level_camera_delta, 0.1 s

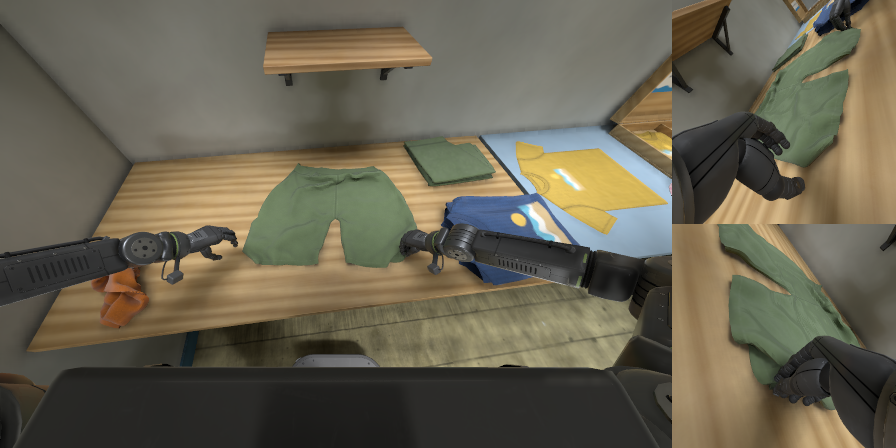R 220 628 325, 0 100 0, -67 0 74, 0, tips 11 37 105, 16 47 106, 3 37 104, -11 38 102, -23 40 92. L -309 560 301, 11 98 13, -66 17 -73, 39, tips 13 -14 104, 18 -64 105, 3 -65 106, -10 -65 102, -23 -66 92. Base. Head 0 55. Camera 643, 0 82 57, 100 0 0

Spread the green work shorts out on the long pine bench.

R501498497502500501500t506531485i500482492m501495497r500501501l500501500 L500500500500500500501t500500500i500500500m500500500l500500500 B500500500
